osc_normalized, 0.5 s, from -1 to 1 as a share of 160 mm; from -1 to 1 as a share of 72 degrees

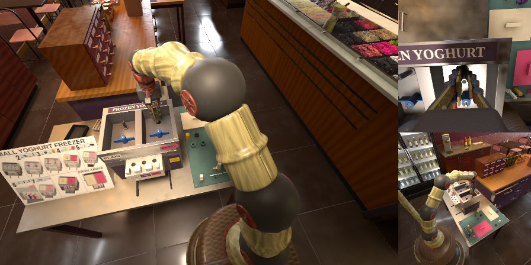R 625 265 265, 0 0 -100, 0 -100 0, 11. Base. Camera 49 180 887, 57 -12 -81, -21 -98 0

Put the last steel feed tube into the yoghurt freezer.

[-0.002, -0.002, -0.070, 0.000, 0.000, 0.000, 1.00, 0.000, 0.000, 0.000]
